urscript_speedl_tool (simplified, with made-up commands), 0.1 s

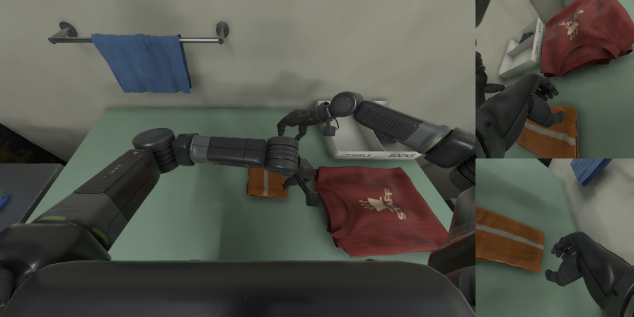R 202 484 422, -6 100 4, -89 -7 44, 38, tips 15 20 124, 21 74 125, 4 74 126, -13 74 122, -28 76 109. L 183 485 214, -6 100 -3, -92 -7 -40, 39, tips 15 -20 124, 21 -74 125, 4 -74 125, -13 -74 122, -27 -76 109. Base. Head 0 54. Camera 574, 0 84 55, 100 0 0

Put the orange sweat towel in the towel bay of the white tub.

right: speedl(in_tool([-0.004, 0.005, -0.003, 0.00, 0.00, 0.09]), a=5)
right: rq_move(153)
right: set_thumb([0.000, 0.000, 0.000])
right: set_index([0.000, 0.000, 0.000])
right: set_middle([0.000, 0.000, 0.000])
right: set_ring([0.000, 0.000, 0.000])
right: set_little([0.000, 0.000, 0.000])
left: speedl(in_tool([-0.003, 0.004, 0.000, 0.00, 0.01, -0.05]), a=5)
left: rq_move(151)
left: set_thumb([0.000, 0.000, 0.000])
left: set_index([0.000, 0.000, 0.000])
left: set_middle([0.000, 0.000, 0.000])
left: set_ring([0.000, 0.000, 0.000])
left: set_little([0.000, 0.000, 0.000])
set_base([0.000, 0.000, 0.00])
set_head([0.00, 0.00])
